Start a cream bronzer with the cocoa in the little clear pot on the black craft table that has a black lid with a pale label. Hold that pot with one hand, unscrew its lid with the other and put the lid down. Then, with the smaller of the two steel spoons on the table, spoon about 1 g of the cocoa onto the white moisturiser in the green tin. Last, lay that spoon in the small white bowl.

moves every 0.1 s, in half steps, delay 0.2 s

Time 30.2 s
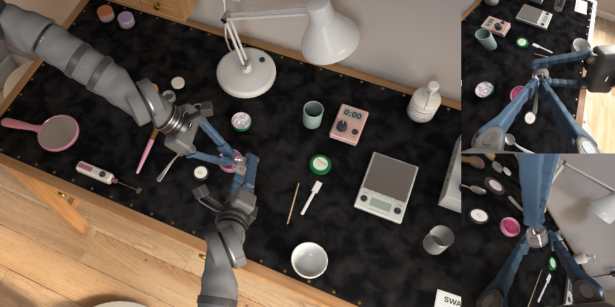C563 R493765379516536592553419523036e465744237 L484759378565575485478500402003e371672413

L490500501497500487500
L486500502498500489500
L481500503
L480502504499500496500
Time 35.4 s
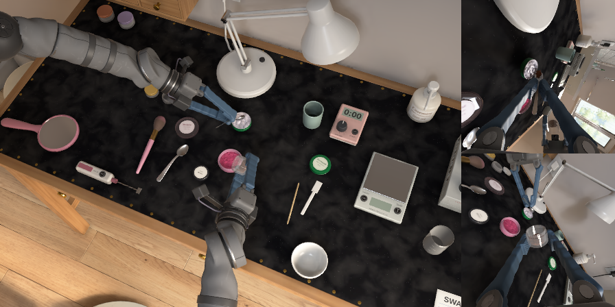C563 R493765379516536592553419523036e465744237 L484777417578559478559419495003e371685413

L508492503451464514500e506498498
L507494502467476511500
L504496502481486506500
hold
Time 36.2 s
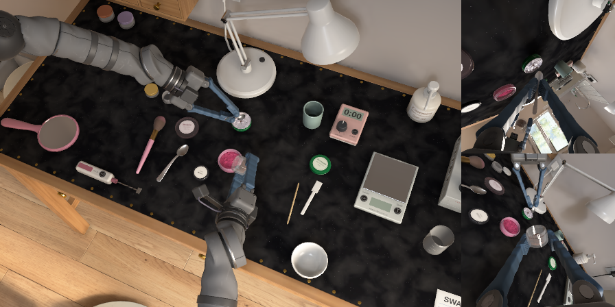C563 R493765379516536592553419523036e465744237 L485775418578559478562435544003e373684412

L497502500519514494500
L494504500538528488500
L489506499562546483500
L486506499578558477500
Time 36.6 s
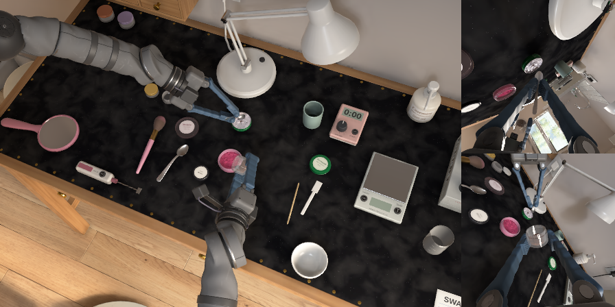C563 R493765379516536592553419523036e465744237 L485775417578559478562434542003e373684412

L486506499591568473500
L486506502598572472500
L490504504598574472500
L492502509598572472500
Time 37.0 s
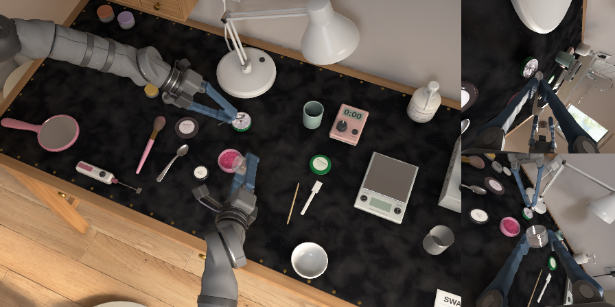C563 R493765379516536592553419523036e465744237 L484776417578558478560420498003e369687413

L496500514598574472500
L496498520602576471500
L496498522602576471500
L497496521601576472500
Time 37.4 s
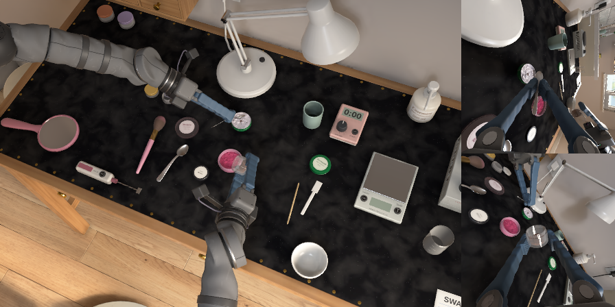C563 R493765379516536592553419523036e465744237 L483776418578558478535430438003e365692414

L497496521592568475500
L499496517581560480500e496510498
L499492508562544488500e501490502
L502486496541528498500
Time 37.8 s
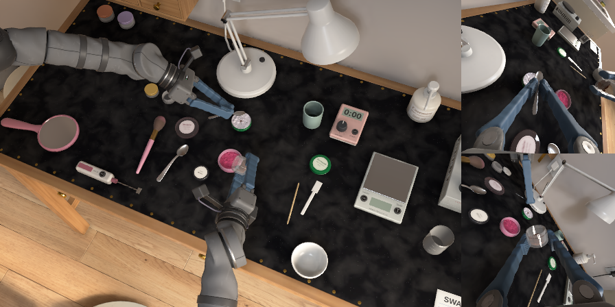C563 R493765379516536592553419523036e465744237 L482776422578558478490476403003e362696413

L506470473524514509500
L507456451513506515500
L507440427507502517500
L509430410505498517500
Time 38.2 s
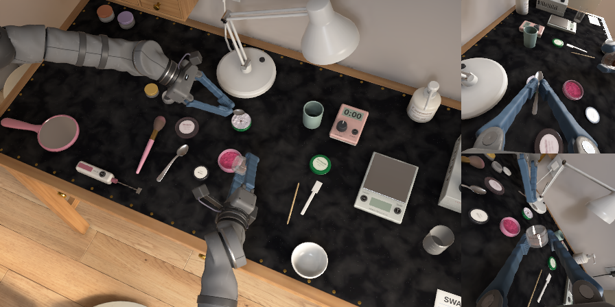C563 R493765379516536592553419523036e465744237 L482774421576561479475498403003e363693414

L503426401505498517500
L498430401503498516500
L490444416503498516500
L482460434503498513500
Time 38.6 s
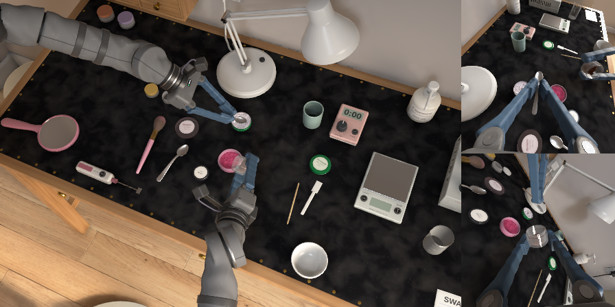C563 R493765379516536592553419523036e465744237 L484763407570569482475500403003e370668413

L478472448503498513500e523420475
L475478453502498511500e510444484
L472482453502498511500e498462491
L469486450502498511500e493468492
